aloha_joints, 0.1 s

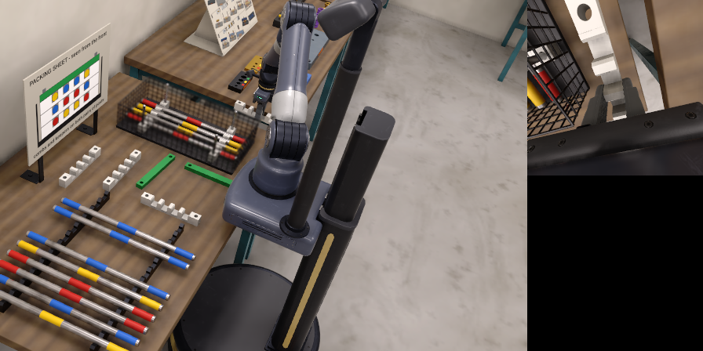R joints 65 50 89 0 41 -63, 255 -413 888, 1 0 -100, -4 -100 0, 24. Torso joints 573. Base. Camera -166 1386 2137, 14 -76 -64, -91 -35 21
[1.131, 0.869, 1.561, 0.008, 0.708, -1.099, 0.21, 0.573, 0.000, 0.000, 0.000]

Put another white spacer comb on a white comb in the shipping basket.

[1.131, 0.849, 1.565, 0.008, 0.723, -1.098, 0.00, 0.573, 0.000, 0.000, 0.000]
